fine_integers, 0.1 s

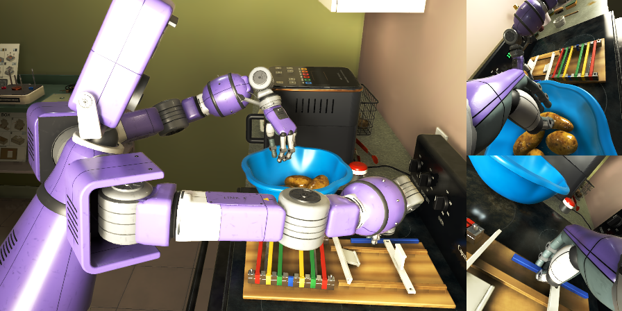R 683 -238 26, 3 4 -100, 60 80 5, 5, tips 14 35 125, 24 54 126, 6 56 125, -10 40 63. L 590 53 171, 0 0 -100, -4 100 0, 17, tips 15 -31 125, 24 -63 126, 6 -63 126, -10 -40 66. Base. Camera -136 -852 693, 49 77 -41, 84 -54 0
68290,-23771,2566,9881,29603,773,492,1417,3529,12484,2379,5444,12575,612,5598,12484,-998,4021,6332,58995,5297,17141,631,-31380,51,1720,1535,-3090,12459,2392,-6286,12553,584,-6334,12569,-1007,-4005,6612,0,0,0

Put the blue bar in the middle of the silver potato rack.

68338,-23682,2566,9871,29601,793,0,1728,5886,11594,2101,4368,12118,545,4700,12017,-998,4021,6032,59051,5309,17129,632,-31378,53,1766,1546,-3065,12464,2350,-6330,12602,582,-6353,12576,-1007,-4005,6622,5,12,0
